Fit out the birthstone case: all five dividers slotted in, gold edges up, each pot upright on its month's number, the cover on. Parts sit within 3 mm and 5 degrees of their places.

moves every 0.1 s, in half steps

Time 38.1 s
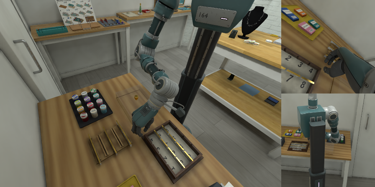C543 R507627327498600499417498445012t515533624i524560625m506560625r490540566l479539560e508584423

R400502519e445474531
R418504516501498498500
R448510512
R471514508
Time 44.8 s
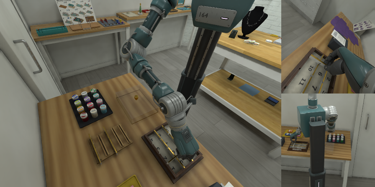C543 R546629306498600501557502418000t515540624i524555626m506554626r490540563l479538555e496570396

R501500503498500499500
R500502504497500498500
R501504506496500500500
R503504502495500504500
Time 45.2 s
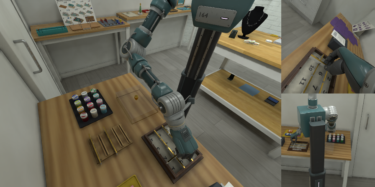C543 R546629307498600499557500418000t515540624i524555626m506554626r490540563l479538555e495570398

R506502502497502505500
R507500500497504505500
R506500499498506503500
R506502499499506502500
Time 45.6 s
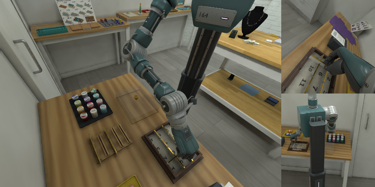C543 R547630306495600497555500416000t515540624i524554626m506554626r490540563l479538555e497571399

R503504502
R502504504502500497500
R501504503504500493500
R500504500504498493500
